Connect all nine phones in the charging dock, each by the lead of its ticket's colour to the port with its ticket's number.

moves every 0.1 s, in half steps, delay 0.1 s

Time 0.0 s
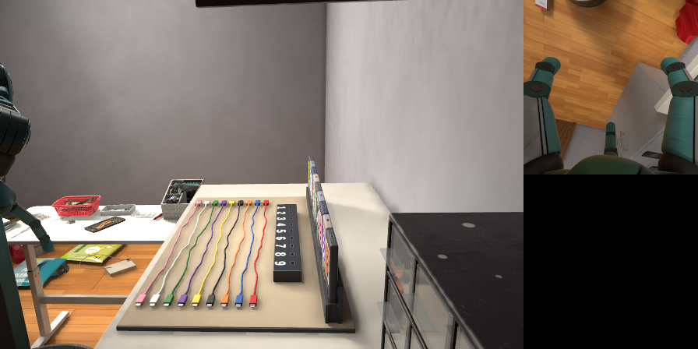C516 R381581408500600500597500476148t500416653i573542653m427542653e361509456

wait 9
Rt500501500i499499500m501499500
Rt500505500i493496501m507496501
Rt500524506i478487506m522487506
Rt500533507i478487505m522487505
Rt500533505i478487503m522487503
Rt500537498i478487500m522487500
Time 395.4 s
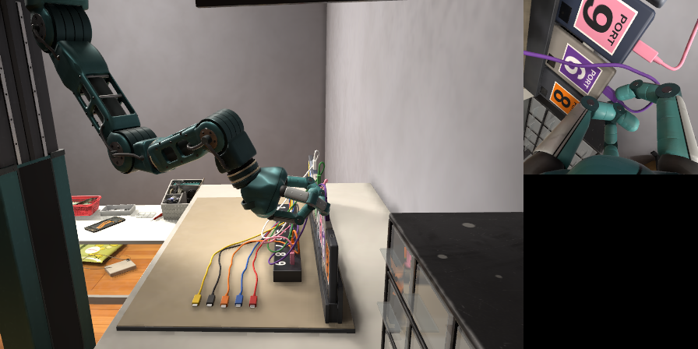C516 R527568420592539494539408501024t500528607i514508636m486508636e430544462

hold
Rt500500499i499500500m501500500
hold
hold
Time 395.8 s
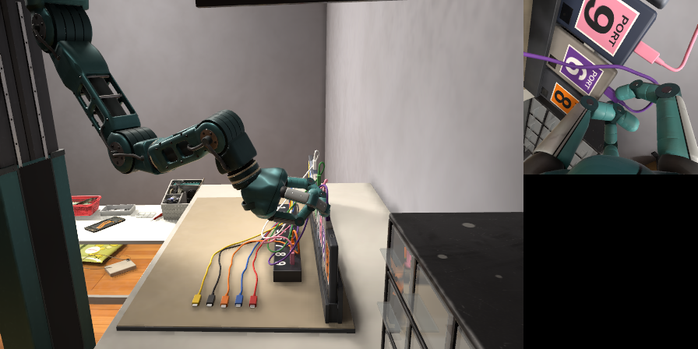C516 R527568420592539494539408500023t500528607i514508637m486508636e430544462

Rt500499500
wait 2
R478494503t500500498i498499500m502499500
R451492502i498499501m502499501
R417496504t500501498
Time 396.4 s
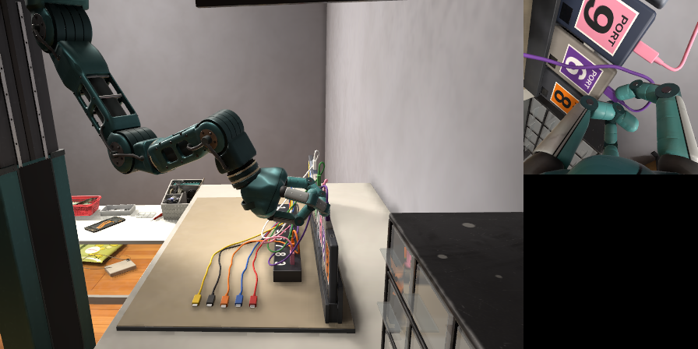C516 R527568420592539494539408501023t500527606i514508637m486508637e429545463

R400498503498500500500t500501498i498499501m502499501
R413498506489492504500i498499501m502499501
R442498508477484507500t500501500i498499501m502499501
R469502507470480511500t500500499i498499501m502499501
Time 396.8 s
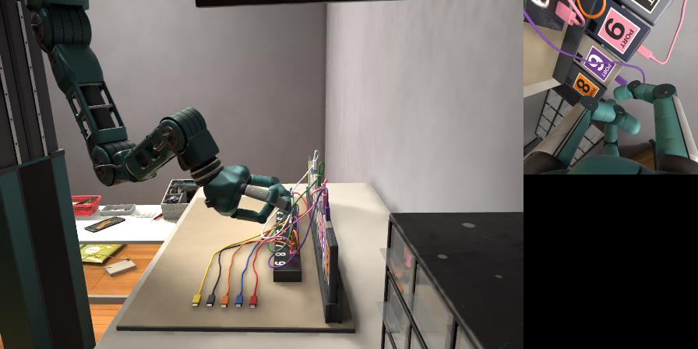C516 R509567421591540494540409504020t500528603i512507638m489507638e418553467

R481506506468478513500t500499500i498499501m502499501
R485508507470478515500t500499500i498499500m502499500
R483508506470480515500t500499500i498499501m502499501
R482510504471480517500t500500499i498499500m502499500
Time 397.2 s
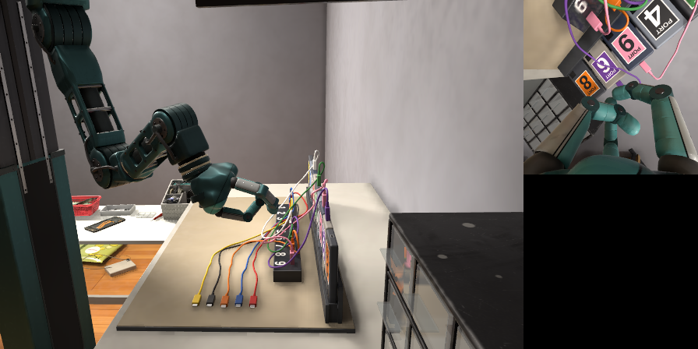C516 R504567422589546498545415526017t500528603i510506639m490506639e416555469

R484510503469480517500i498499500m502499500
R486512503471480518500i498499500m502499500
R484512501471480518500i498499500m502499500
R482514500471480518500i498499500m502499500
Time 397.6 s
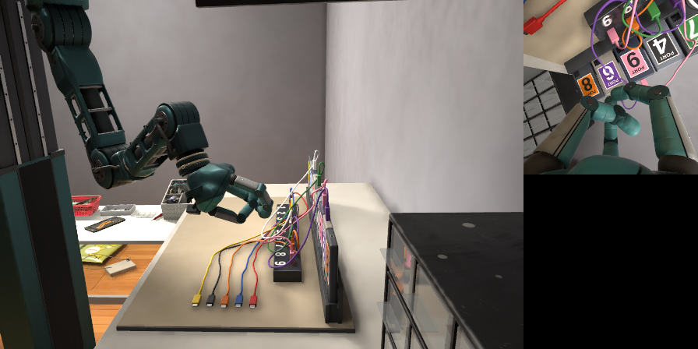C516 R500570424582557500549430552014t500528602i508504640m492504640e416555471

R482514500472482520500t500501501i498499500m502499500
R481514498472482522500i498499501m502499501
R479512496472482522500t500499499m501499501
R479512496474482524500t500499500i499500501
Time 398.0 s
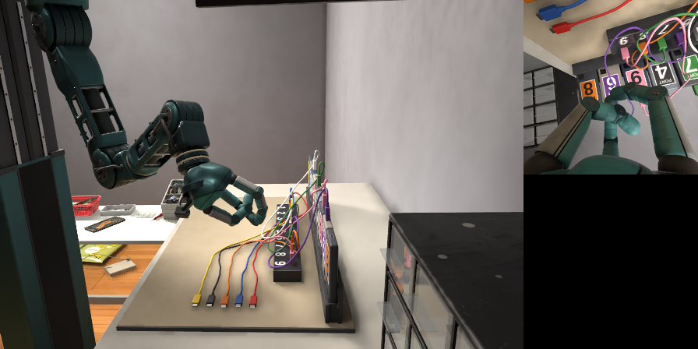C516 R496573423573569498550450571013t500529603i507504641m493504641e416556473

R478512494474484524500t500499500i500500501m500500501
R476512493475484526500t500500499i500500501m500500501
R474512493475484526500i500500501m500500501
R474512491475484526500i500500501m500500501
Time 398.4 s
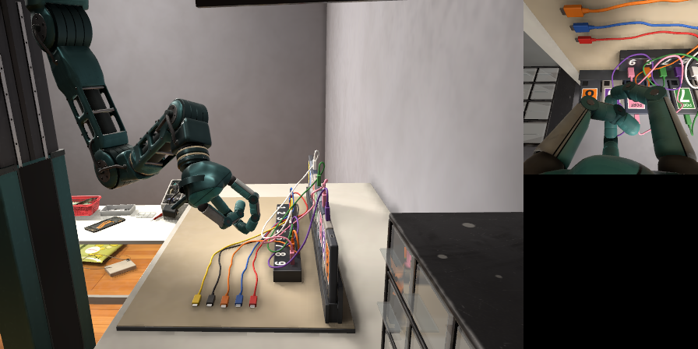C516 R490576422560580493547472584013t500528602i508504643m492504643e416556475

R474512491475484528500t500500501i500500501m500500501
R471510490476486530500i501500501m499500501
R471508490478486529500t500501502i501500502m499500502
R471510490478486529500t500501501
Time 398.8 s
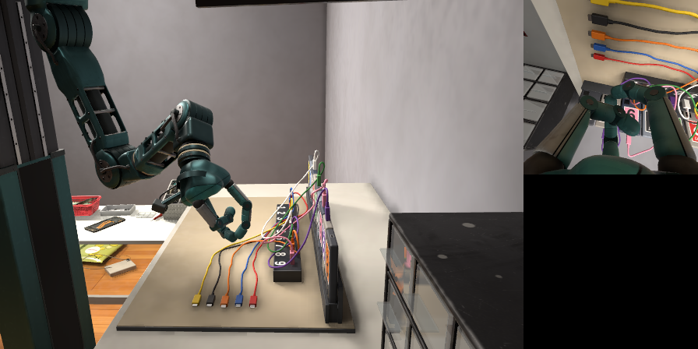C516 R484579420545588484540496592014t500528602i508505644m492505644e416557477

R471510490478486529500t500500499i501501501
R471508490478488529500t500499500i501501502m499501502
R469508488478488531500t500499500
R469512490478488531500t500499499m498501501
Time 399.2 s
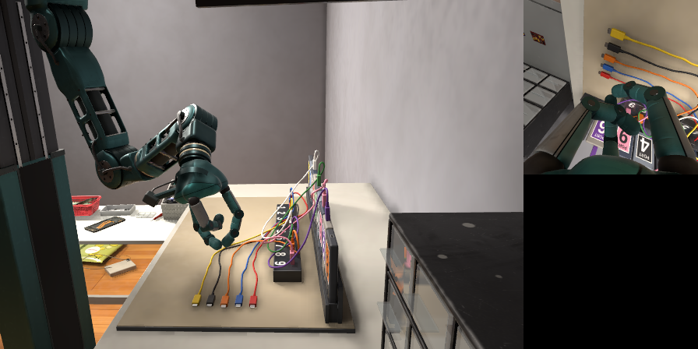C516 R478580418527593474529518594016t500528602i509505646m491505646e415558479

R469516490478490531500i502501502m498501502
R471522490478490531500t500500499
R472532492480488531500t500501500
R473552498485490526500t500501501i502501501m499501501
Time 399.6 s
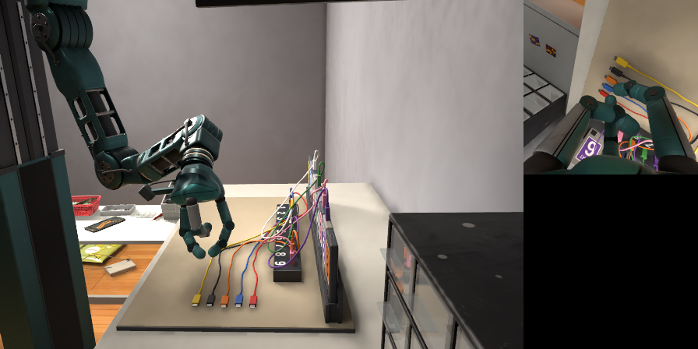C516 R471584415509592462516537592019t500527601i511506649m488507649e413559482

R478566503490492519500t500501502i502501502m499501502
R486550503494494510500t500501502
R494522501m499501501
R500502500500500500500t500499499i501501501m498501501
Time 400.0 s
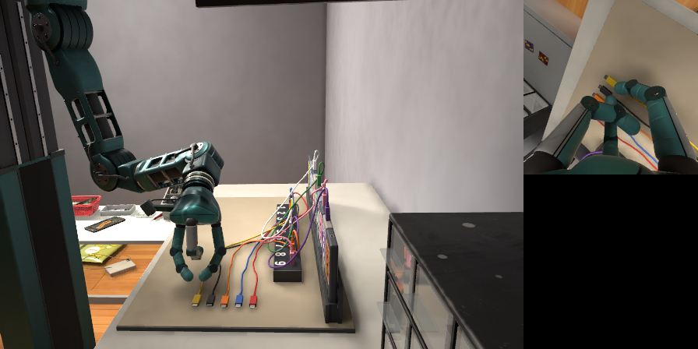C516 R466594415498589455504545589022t500528603i513508651m487508651e409561485

Rt500499500m498501501
Ri502501501
R500502500t500501501m499501501
R500516500t500501501
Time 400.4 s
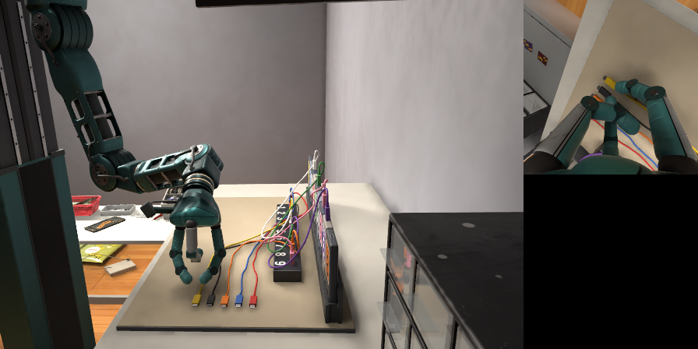C516 R466595415498589455504545589024t500528603i514508651m485508652e409561485

R500528498500502500500t500501502
R500530500t500501502
R502522500t500501502i500500501
R500514500
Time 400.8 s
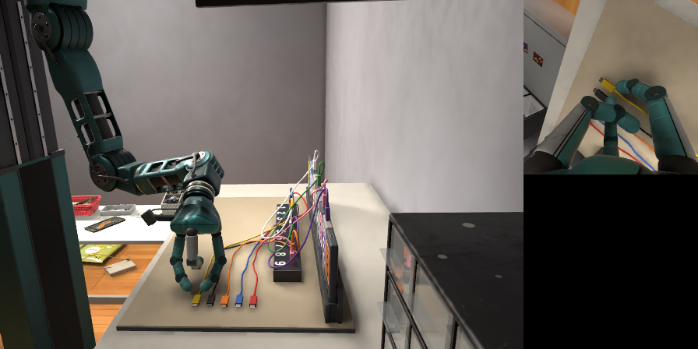C516 R466599415498589455505545589026t500529605i515509652m485509652e409561485

R498504500
R490500500
R482500500
R476500501
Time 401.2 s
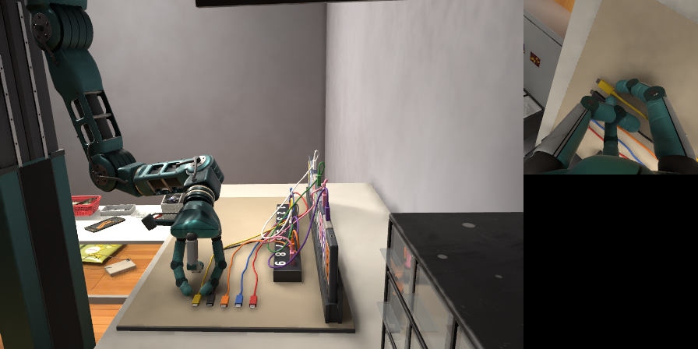C516 R466601415498589455505545589027t500530606i515509653m485509652e408561485

R474500502
R474500502
R476500501
R488492501
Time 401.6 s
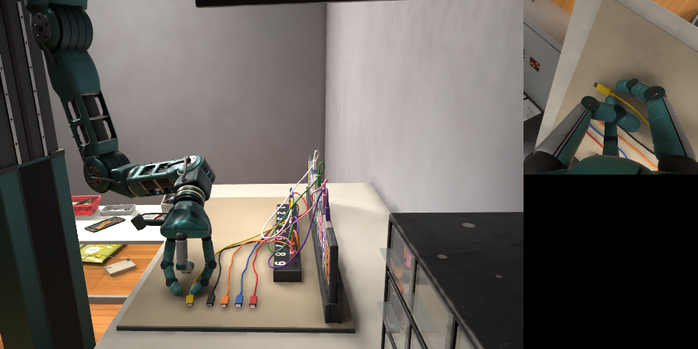C516 R460601415498589455505545589027t500530607i515509653m485509652e404563487

R500486500
R512476497
R516472497
R514480497
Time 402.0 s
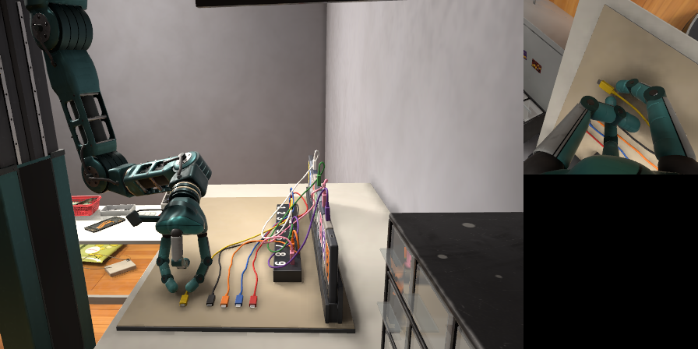C516 R460598415498589455505545589027t500530606i515509653m485509652e404563487

R506492501
hold
hold
R499504494500498500500t500489511i502501491m498501492
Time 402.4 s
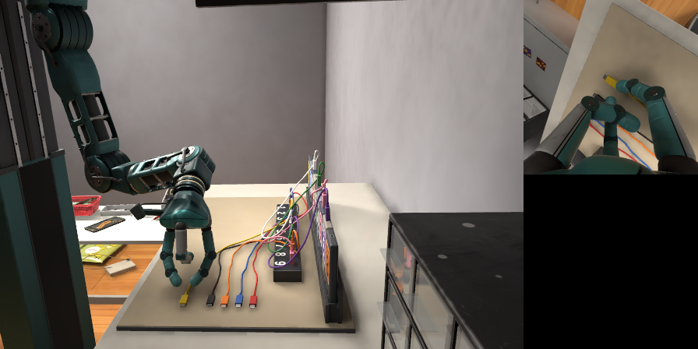C516 R461595415498589455505545589027t500530606i515509653m485509652e405562486

R499508488500494500500t500463526i504502483m496502484
R499510486500494500500t500455527i504502485
R499510486500494500500t500465518i504502492
R499512486500494500500t500478508
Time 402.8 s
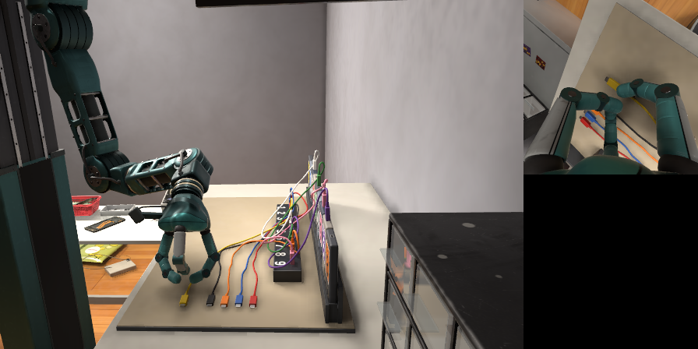C516 R461597413499589455502545589009t500499630i517510638m483510638e405562486

R499512488500494500500
R498518492
R500524498
R500524500t500500499
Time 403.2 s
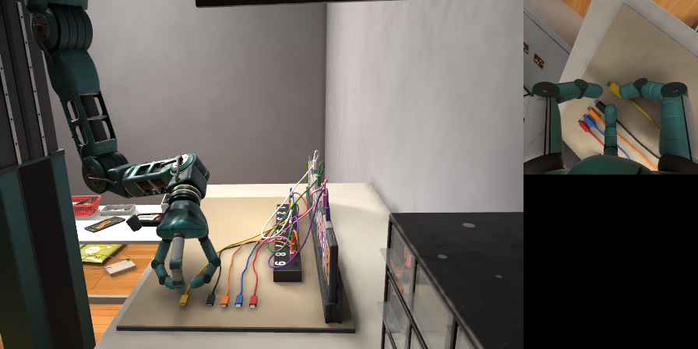C516 R461599411500589455499545589027t500478638i519511636m481511636e404562486

R500520500
R500518500
R500514500
hold
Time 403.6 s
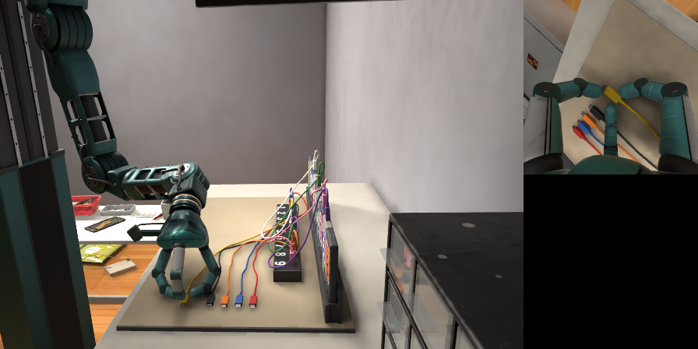C516 R461604411500589455499545589027t500478637i519511636m481511636e404563486

hold
Rt500503500i498499501m502499501
Rt500509500i493496501m507496501
R500504500t500504499i497499500m503498500
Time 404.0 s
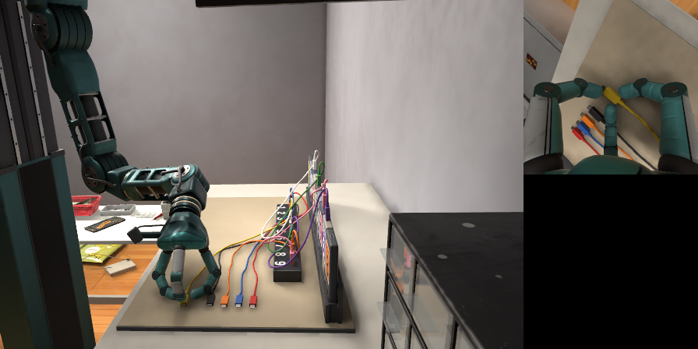C516 R461604411501589455499545589025t500479637i518510636m482511636e404562486

Rt500505496i493496495m507496495
Rt500512492i484491488m516491488
Rt500518487i477487480m522487480
Rt500515489i476486478m524486478
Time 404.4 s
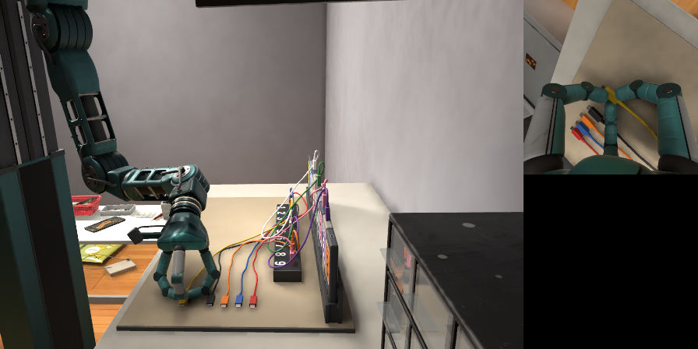C516 R461605411501589455499545589011t500491631i514508635m486508635e404563486

Rt500507495
Rt500500502
Rt500498504
Rm523486478
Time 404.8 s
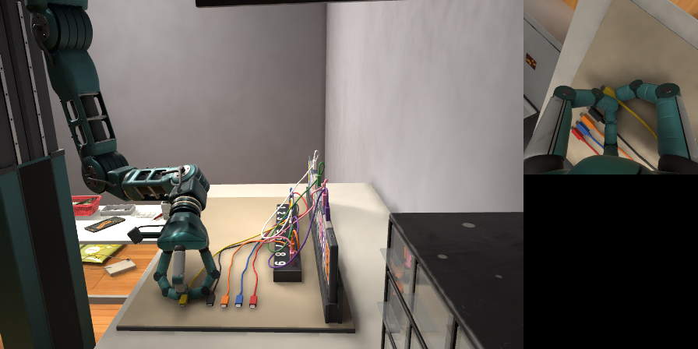C516 R461605411501589455499545589005t500501625i514508636m486508636e404562486

Ri477487479m523487479
Ri478487480m522488480
Rt500499501i479488482m521488482
Rt500498501i480488482m520488482
Rm520488483
Ri480489483
Ri480488482m520488482
Rt500501499i479488481m521488481
Ri478487480m522487480
Rt500502499
hold
